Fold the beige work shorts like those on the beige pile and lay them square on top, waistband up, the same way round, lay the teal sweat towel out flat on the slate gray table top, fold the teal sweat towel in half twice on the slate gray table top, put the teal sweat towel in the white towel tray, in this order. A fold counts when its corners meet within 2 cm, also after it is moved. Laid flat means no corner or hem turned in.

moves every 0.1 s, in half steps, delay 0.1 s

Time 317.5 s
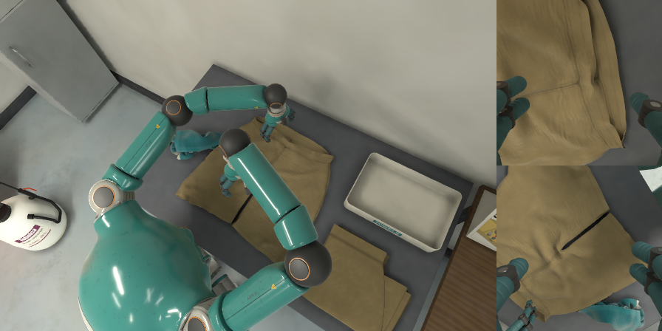C567 R477720331498600495405497468100t500441646i512558646m488558646e516668269 L506758398504599509582491557100t500559645i512442647m488443647e429700384

R445524496502526504500 L468472516502524504500
R443524499502526504500e485488510 L464474516502524504500
R441524499503526506500e481486512 L464474516502524504500
R441524499503526506500 L464474518502524502500
R441524497502526504500e489506523 L464476518502524504500
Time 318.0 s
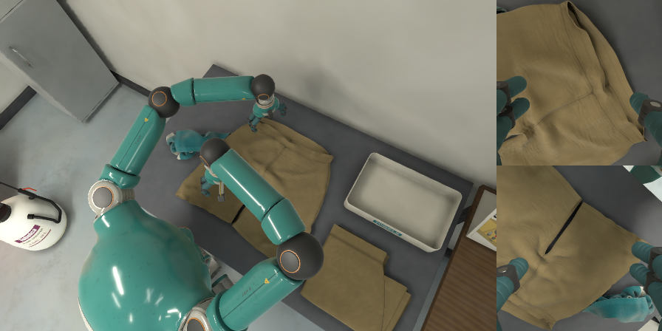C567 R461726330493600498400493493100t500441646i512558646m488558646e512666272 L496750402503599511593493536100t500559645i512442647m488443647e420694389

R441524497502526504500e489510527 L462476517504524504500
R441526499503526506500e483502524 L464476516504524504500
R443524499503526506500e476492519 L464476516502524504500
R447522498501526506500 L466478516502524504500
R450520500500526504500e480498522 L468478516502524504500
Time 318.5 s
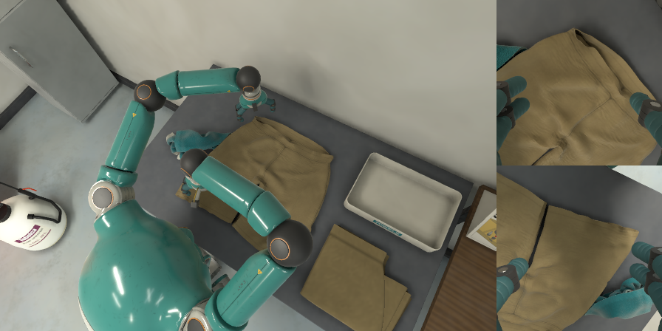C567 R444734329489599502403489520100t500441646i512558646m488558646e506665279 L485743407503599514599495511100t500559645i512442647m488443647e408690394

R454520499502526504500e485506524 L469482514502524504500
R456520499503526506500e484502518 L471486513502524504500
R462516498503526506500e483496512 L475486511502524504500
R468512498502526504500e487500514 L479484509502526504500
R472512499502526504500e494508515 L483488508502524504500
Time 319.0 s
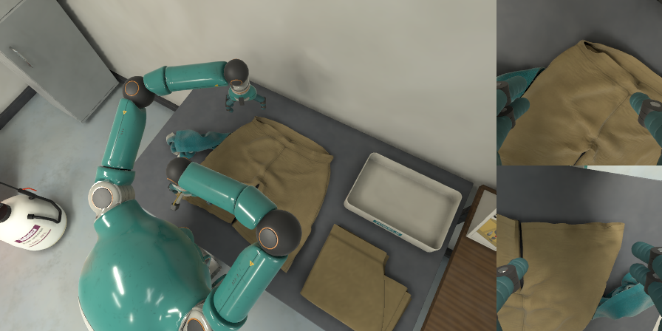C567 R433738329486599506410485541100t500441646i512558646m488558646e502665284 L478739410504599516599498489100t500559645i512442647m488443647e402689395

R478510499502524504500 L487494508502522502500
R490506499500516502500 L493496505502514502500
R496500500500506502500
R500500500
hold
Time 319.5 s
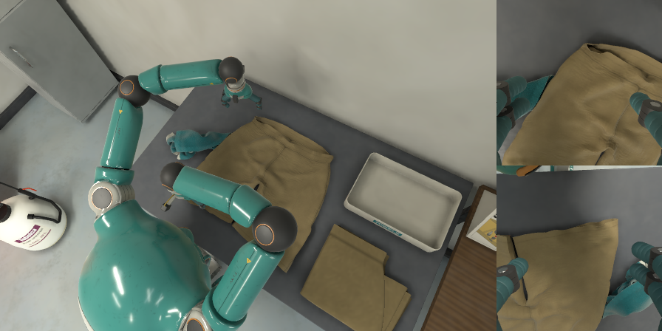C567 R429740329485598509417482554100t500441646i512558646m488558646e500665286 L476737412504598517597500476100t500559645i512442647m488443647e399688396

Rt500505500i500495500m500495500 Lt500494500i500503500m500503500
R496506504500498498500t500513500i500487500m500487500 L500506502500504500500t500486500i500511500m500511500e498494498
R491514509498500496500 L502514504500510500500t500487500e496500500
R488520516498500496500i500487500m500487500 L503520506498512500500t500492500i500511500m500511500
R484522518498500496500t500504500i500488500m500488500 L503526508498512500500t500497500i500511500m500511500
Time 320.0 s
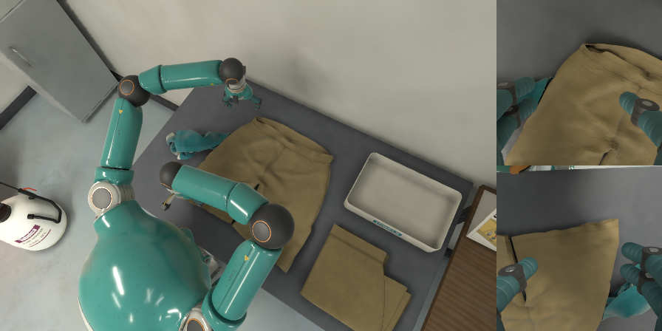C567 R428742330487599508417484554078t500452646i512547646m488547646e499666288 L476739412505598517596500472079t500547645i512451647m488452647e399688396

R482524520498500496500t500503500i500488500m500488500 L505526509500512500500t500498500i500511500m500511500
R480528520498500496500t500505500i500495500m500495500 L505528509500510500500t500496500i500512500m500511500
R480530522498500496500t500508500i500495500m500495500 L505532509498510500500t500493500i500505500m500505500
R479532525500500496500t500510500m500497500 L505534511498512500500t500491500i500505500m500505500
R477534525500500496500t500503500i500496500m500496500 L506536513500512500500t500496500i500504499m500504499
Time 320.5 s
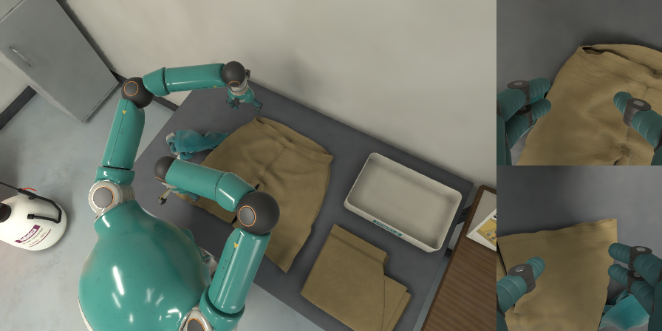C567 R422750337491599506416489554057t500461646i512535646m488535646e490670297 L478748415506599515592500460058t500540646i512464647m488465647e400693398

R477534525498500496500t500512498i500488498m500487498 L505534511500512500500t500487498i500513498m500513498
R477534525498500496500t500502500i500499500m500499500e461516529 L505536511498510500500t500498500i500502500m500502500
R477534525498500496500t500512498i500493499m500493499 L505536511498510500500t500488498i500507499m500507499
R477532525500500496500t500498501i500505501m500505501 L503534512500512500500t500502501i500495501m500495501
R477532525500500496500 L503534512500512500500
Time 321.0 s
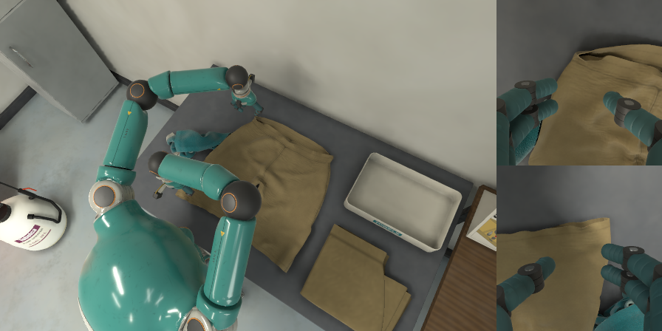C567 R416760343495600503416494554040t500471645i512528646m488528646e479676306 L479758418507599513587500451040t500529644i512472646m488473646e401698399

R478530523498500496500t500495501 L505530509500510500500
R482528520498500496500 L505528509498510500500m500497500
R484524518498500496500 L505526507498512500500
R486522518498500496500m500501500 L505522505500512500500
R487518514500500496500 L503518506500512500500
